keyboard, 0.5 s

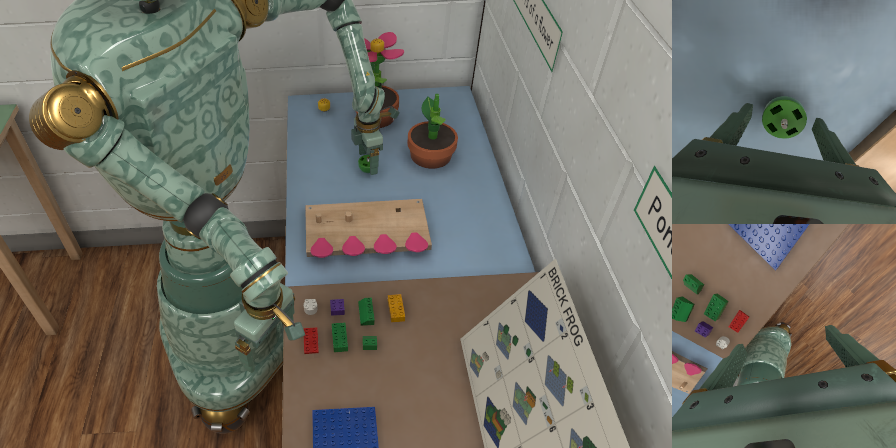R -157 970 623, -4 100 3, -55 0 -84, 110. L 57 1140 1336, 1 100 0, 31 0 -95, 84. Base. Camera 1896, -2 72 69, 100 3 0

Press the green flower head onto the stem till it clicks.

L> d1 f12
